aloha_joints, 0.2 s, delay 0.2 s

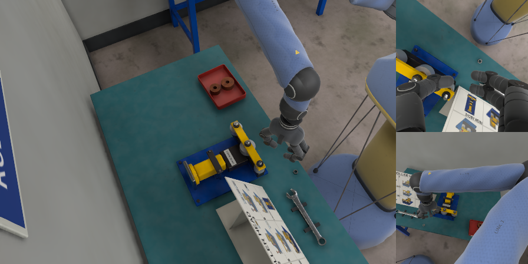R joints 110 28 -114 133 -68 4 66, 535 -71 143, 0 0 -100, -58 81 0, 32, tips 0 -28 159, 15 27 161, -15 26 160. Torso joints 751. Base. Camera 909 352 1182, -11 -50 -86, -93 35 -8
[1.925, 0.482, -1.983, 2.314, -1.188, 0.066, 1.161, 0.21, 0.000, -0.028, 0.159, 0.015, 0.027, 0.161, -0.015, 0.026, 0.160, 0.751, 0.000, 0.000, 0.000]

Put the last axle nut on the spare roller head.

[1.915, 0.404, -1.988, 2.343, -1.157, 0.036, 0.534, 0.21, 0.000, -0.028, 0.159, 0.015, 0.027, 0.161, -0.015, 0.026, 0.160, 0.750, 0.000, 0.000, 0.000]
